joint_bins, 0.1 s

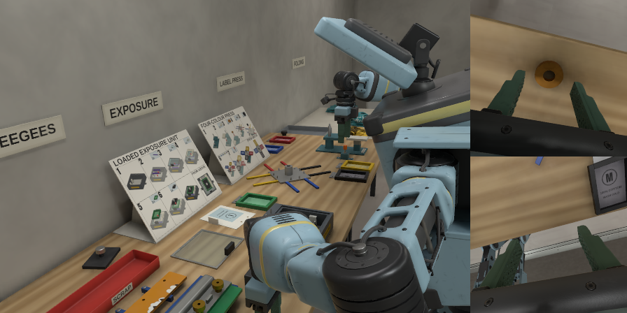R joints 109 87 -70 127 -78 105 45, 330 -408 227, 1 0 -100, -5 -100 0, 72. L joints 106 88 -106 133 -104 76 -133, 306 387 38, 0 0 -100, 0 100 0, 59. Torso joints 461. Base. Camera 44 956 609, 46 -83 -31, -88 -47 -6

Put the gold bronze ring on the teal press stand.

128 128 128 128 128 128 128 168 127 127 127 127 126 126 128 138 128 128 128 128
